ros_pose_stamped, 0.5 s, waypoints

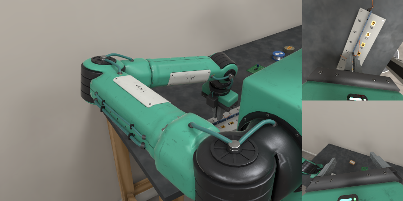R 441 -419 1337, 87 17 -47, 29 -93 21, 110. L 455 -140 913, 10 -12 -99, -99 -9 -9, 5. Camera -109 493 1601, 67 -44 -59, -58 -81 -6
right_pose: {position: {x: 0.4407, y: -0.4193, z: 1.3374}, orientation: {x: 0.839, y: 0.182, z: 0.513, w: 0.012}}
right_gripper: {position: 0.1100}
left_pose: {position: {x: 0.4552, y: -0.1400, z: 0.9135}, orientation: {x: 0.733, y: -0.676, z: 0.076, w: 0.010}}
left_gripper: {position: 0.0051}

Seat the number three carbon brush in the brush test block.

right_pose: {position: {x: 0.4407, y: -0.4195, z: 1.3372}, orientation: {x: 0.839, y: 0.182, z: 0.513, w: 0.013}}
left_pose: {position: {x: 0.4389, y: -0.1393, z: 0.9012}, orientation: {x: 0.659, y: -0.749, z: 0.044, w: 0.049}}
left_gripper: {position: 0.0044}
